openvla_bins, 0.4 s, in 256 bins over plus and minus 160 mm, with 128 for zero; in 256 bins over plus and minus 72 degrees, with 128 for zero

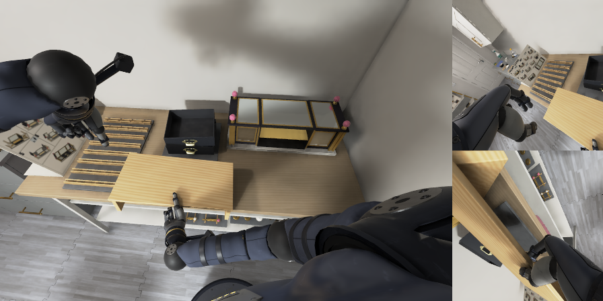R -187 173 753, -29 -87 41, -6 44 90, 5, tips 16 35 124, 21 56 126, 7 54 125, -10 43 56, -22 42 51. L -296 -31 472, 0 62 78, 82 45 -35, 29, tips 15 -25 124, 24 -68 125, 7 -69 125, -10 -40 66, -21 -39 60. Base. Head -25 52. Camera 828, 0 -62 -79

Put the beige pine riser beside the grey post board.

128 129 132 130 130 127 0 128 128 128 128 128 128 128 128 128 128 128 128 128 128 128 128 128 128 128 128 128 77 128 128 128 128 128 128 128 128 128 128 128 128 128 128 128 128 128 128 128 128
